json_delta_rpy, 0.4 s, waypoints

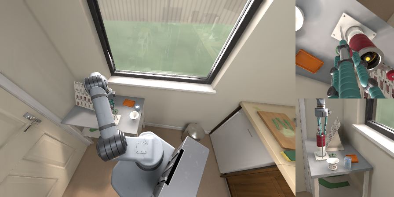R 586 -140 249, 0 1 -100, -20 98 1, 30. Base. Camera -13 107 989, 40 -54 -75, -80 -60 0

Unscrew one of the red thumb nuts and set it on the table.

{"arm": {"position": {"x": -0.8, "y": -0.6, "z": 0.0}, "rotation": {"roll": -0.4, "pitch": -0.5, "yaw": 55.0}, "grip": 0.18}}
